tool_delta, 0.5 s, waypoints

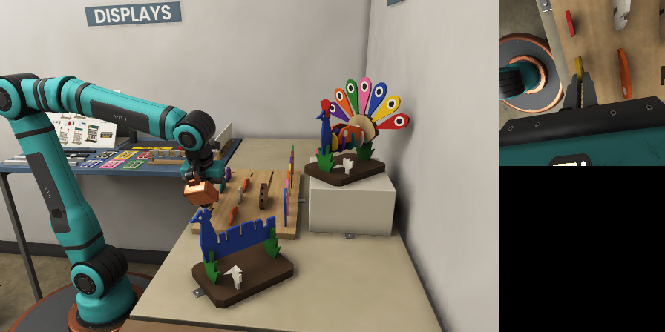R -134 434 912, 5 97 25, 99 0 -16, 5. Camera 1351, -1 35 94, 100 4 0

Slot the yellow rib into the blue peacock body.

R462526389505500481496
